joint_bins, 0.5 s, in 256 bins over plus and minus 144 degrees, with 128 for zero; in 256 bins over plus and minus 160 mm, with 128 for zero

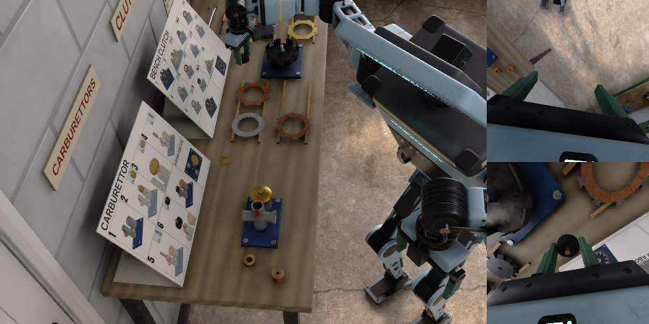R joints 123 114 -95 83 -94 92 -144, 195 -755 55, -1 -1 -100, 92 39 -1, 41. L joints 1 136 51 103 134 -94 44, 415 271 333, 0 0 -100, 0 100 0, 110. Torso joints 421. Base. Camera 877 548 1286, -27 -57 -77, -83 54 -11

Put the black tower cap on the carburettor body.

129 127 130 145 129 132 135 72 128 128 128 128 128 128 128 255 130 128 128 128
